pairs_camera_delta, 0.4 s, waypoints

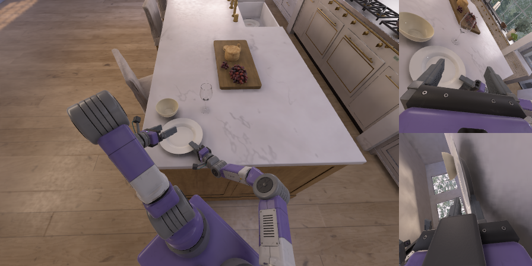R -42 72 983, -65 -48 59, 15 69 71, 25. L -158 -19 820, 59 -35 73, 79 10 -60, 94. Camera 1816, 0 -56 -83

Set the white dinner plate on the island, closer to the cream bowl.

R: position x=+3 y=+4 z=-2 rotation rx=+0.6 ry=-0.2 rz=+0.1 grip=+13 | L: position x=+1 y=-3 z=+3 rotation rx=-0.5 ry=-0.7 rz=-0.1 grip=-40
